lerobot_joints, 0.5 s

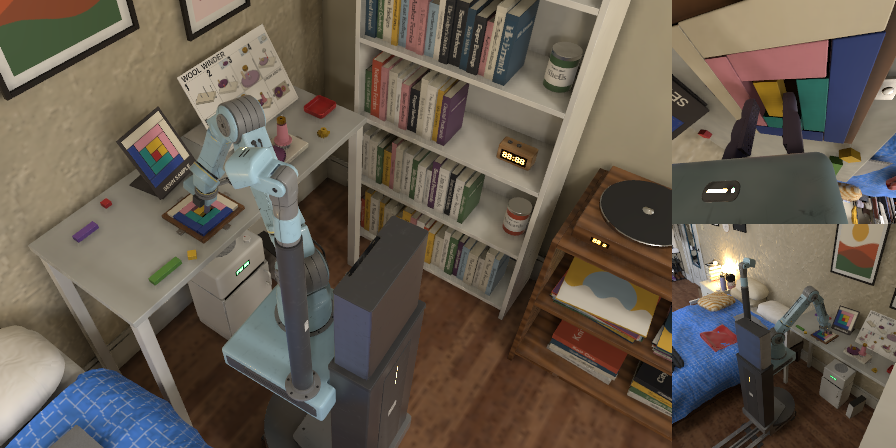R joints 27 35 12 119 -19 15 -93, 529 -139 30, 26 -2 -97, -96 7 -26, 29. Torso joints 513. Base. Camera -537 758 1393, 37 -57 -73, -84 -54 -1
{"j1.pos": 27.1, "j2.pos": 35.0, "j3.pos": 12.1, "j4.pos": 118.8, "j5.pos": -18.9, "j6.pos": 14.7, "j7.pos": -93.3, "grip.pos": 41, "t1.pos": 513.2, "forward.pos": 0.0, "left.pos": 0.0, "turn_left.pos": 0.0}

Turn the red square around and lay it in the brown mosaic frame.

{"j1.pos": 27.2, "j2.pos": 36.0, "j3.pos": 12.6, "j4.pos": 116.7, "j5.pos": -19.0, "j6.pos": 15.7, "j7.pos": -93.6, "grip.pos": 41, "t1.pos": 513.2, "forward.pos": 0.0, "left.pos": 0.0, "turn_left.pos": 0.0}
